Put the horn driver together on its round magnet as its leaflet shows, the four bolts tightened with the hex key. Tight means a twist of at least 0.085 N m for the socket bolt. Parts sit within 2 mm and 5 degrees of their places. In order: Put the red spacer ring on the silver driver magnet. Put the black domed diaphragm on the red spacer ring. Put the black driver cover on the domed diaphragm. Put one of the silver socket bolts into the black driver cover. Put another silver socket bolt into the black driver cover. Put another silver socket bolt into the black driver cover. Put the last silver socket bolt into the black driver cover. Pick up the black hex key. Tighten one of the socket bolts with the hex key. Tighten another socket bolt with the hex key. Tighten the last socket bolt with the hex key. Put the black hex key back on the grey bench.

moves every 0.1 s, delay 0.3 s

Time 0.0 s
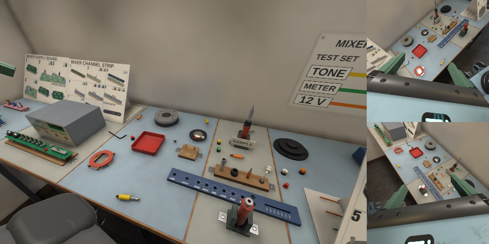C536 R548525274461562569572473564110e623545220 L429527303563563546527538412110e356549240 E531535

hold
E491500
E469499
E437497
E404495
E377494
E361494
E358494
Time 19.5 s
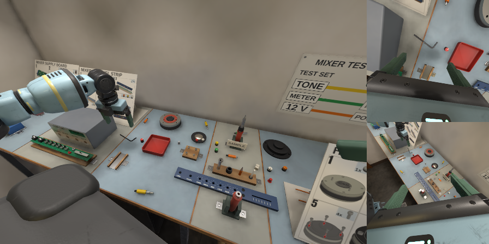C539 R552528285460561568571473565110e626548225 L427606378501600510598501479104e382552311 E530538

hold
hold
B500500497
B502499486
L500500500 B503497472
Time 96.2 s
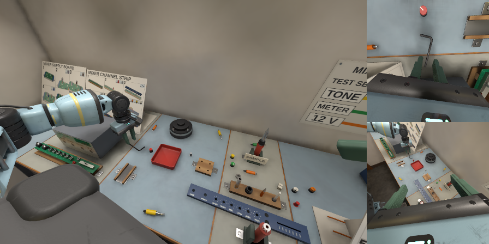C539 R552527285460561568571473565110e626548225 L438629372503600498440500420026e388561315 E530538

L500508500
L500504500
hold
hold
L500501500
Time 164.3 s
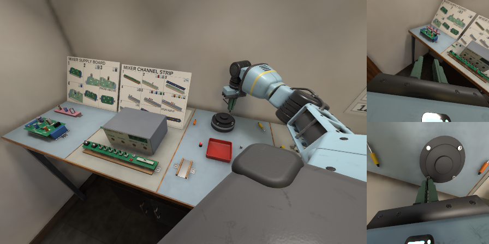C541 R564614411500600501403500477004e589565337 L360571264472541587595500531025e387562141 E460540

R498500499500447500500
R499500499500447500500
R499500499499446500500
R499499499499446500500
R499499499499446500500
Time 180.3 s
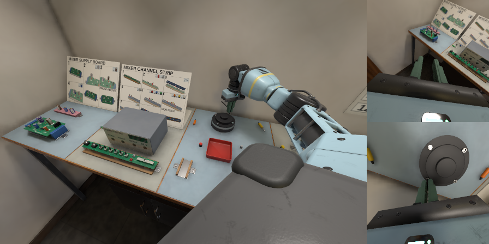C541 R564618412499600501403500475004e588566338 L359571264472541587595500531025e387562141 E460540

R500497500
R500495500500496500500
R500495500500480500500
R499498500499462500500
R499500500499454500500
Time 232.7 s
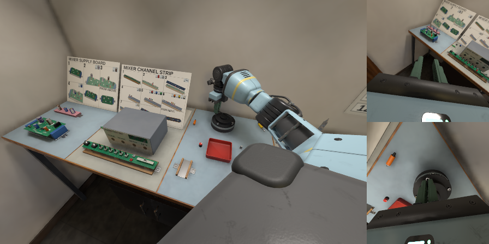C541 R545618411500600500575500567004e576572340 L359572264472541587595500531025e387562141 E460540

R499500501499448500500
R500500501499446500500e503494501
R500500501499446500500
R500500501499447500500
R499500502499446501500
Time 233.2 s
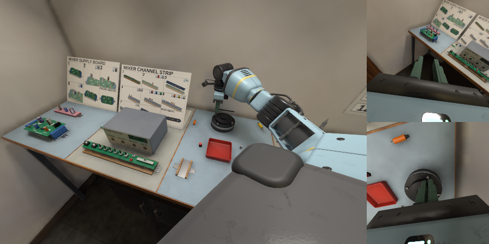C541 R546617411501600500519500598004e577571340 L359572264472541587595500531025e387562141 E460540

R499501501499447501500
R499500501500447500500
R499500501500447500500
R499500500499446500500
R499500500499446500500e501495501
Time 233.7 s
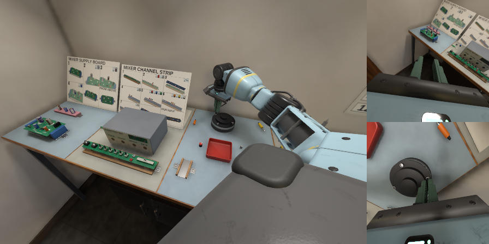C541 R546617411500600500434500575004e577569341 L360571264472541587595500531025e387562141 E460540

R499500500499446500500
R499500500499446500500
R498500500500446500500
R498500500500447500500
R499500499499446500500
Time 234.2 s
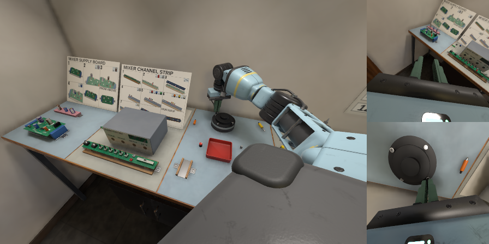C541 R545617411500600500404500474004e577567341 L360571264472541587595500531025e387562141 E460540

R500500499499446500500
R500500499499446500500e502495500
R500500499499446500500
R500500498499446501500
R500500498500446501500
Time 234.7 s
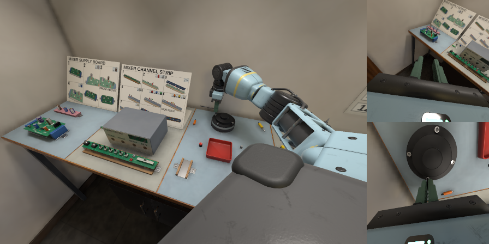C541 R545617411500600500472500404004e578566341 L360571264472541587595500531025e387562141 E460540

R501500499500447500500
R501500499500447500500
R500500499499446500500
R501501500499449500500
R500502500500469500500
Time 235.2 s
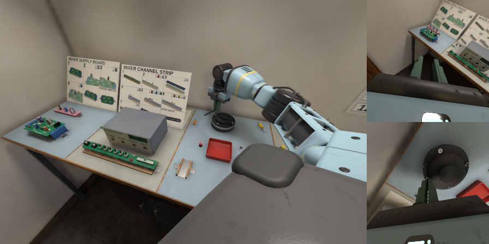C541 R545617410500600500559500419004e579565341 L360571264472541587595500531025e387562141 E460540

R500504500
R500503500500499500500
R500501500
hold
hold
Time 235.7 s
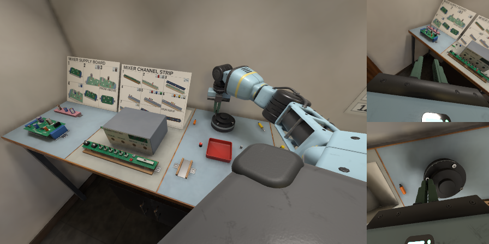C541 R545618410500600500597500475004e579565341 L360571264472541587595500531025e387562141 E460540

R500500500500522500500e500497500
R499500501500545500500
R499500501501553500500
R499500501501553499500
R500500501501553500500
R500500501501554500500
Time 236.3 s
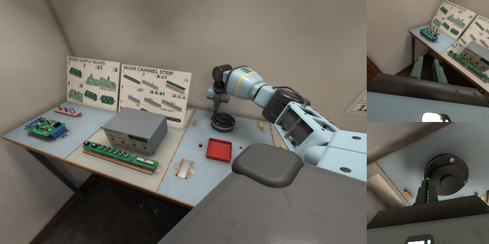C541 R545618410500600499589500454004e578565341 L359571264472541587595500531025e387562141 E460540

R500500501501553500500
R500500501500554500500e499499501
R501500501500554500500
R501500501500553500500
R501500501501554500500
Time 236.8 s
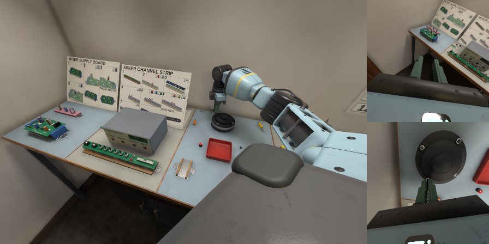C541 R544618411500600500508500400004e578567341 L359572264472541587595500531025e387562141 E460540

R501500501501554500500
R501500501501553500500
R502500500500554500500
R502500500500554500500e500499500
R502500500501553499500
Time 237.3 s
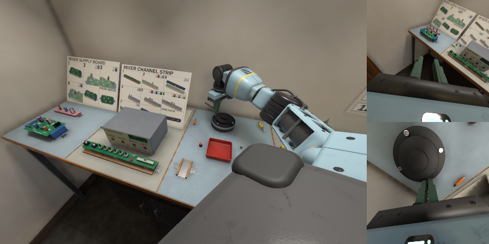C541 R545618411499600501414500450004e578567341 L360571264472541587595500531025e387562141 E460540

R501500500501554499500
R501500499501554499500
R501500499501554500500
R501500499501553500500
R501500499500553500500e500500500
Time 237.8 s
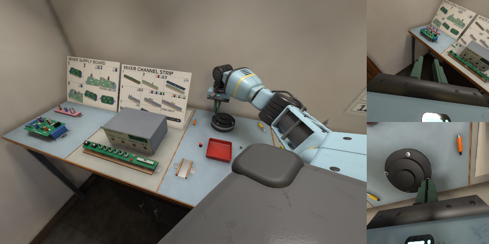C541 R545618412500600501412500547004e577568341 L360571264472541587595500531025e387562141 E460540

R501500499500554500500
R501500499501554500500
R500500499501554499500
R500500499501553499500
R500500499501549500500
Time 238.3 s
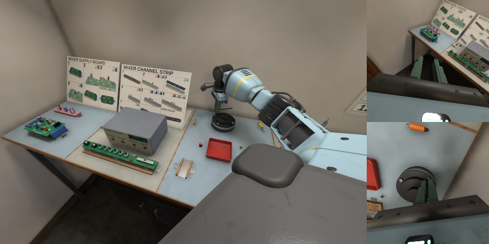C541 R546618411500600500494500600004e577570340 L360571264472541587595500531025e387562141 E460540

R500500499501532500500
hold
hold
hold
R501497500
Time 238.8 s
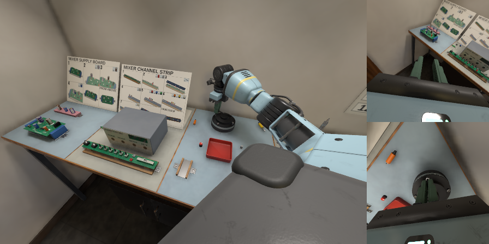C541 R546618410500600500573500568004e577572340 L360571264472541587595500531025e387562141 E460540

R501494500499496500500
R501495500499478500500
R500498501500457500500e502494501
R500500501500448500500
R500500501499447500500
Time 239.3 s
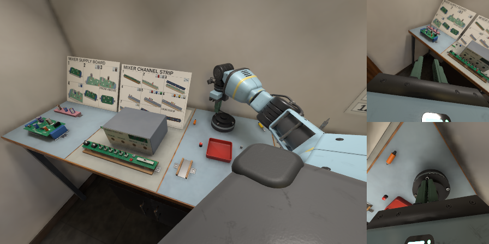C541 R546617410500600499569500572004e577571340 L360571264472541587595500531025e387562141 E460540

R500501501499447500500
R499500501499446500500
R499500501499446500500
R499500502499447501500e501494501
R499500501499447501500
